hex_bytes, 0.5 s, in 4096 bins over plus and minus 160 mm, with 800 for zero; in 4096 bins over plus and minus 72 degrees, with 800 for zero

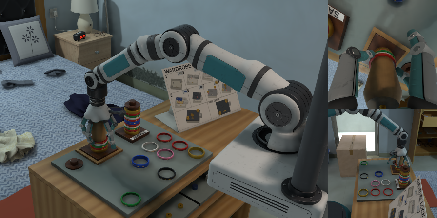R -216 817 1295, 0 100 0, -90 0 -44, 67, tips 0 -41 146, 89 -29 145, 25 34 146, -25 33 146, -89 -29 145. Base. Camera 908, 2 47 88, 100 -5 0

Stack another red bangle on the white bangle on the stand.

8017FF7078008008007898007808048837CC7B284C86B8047C786C8027617CD7A4800800800
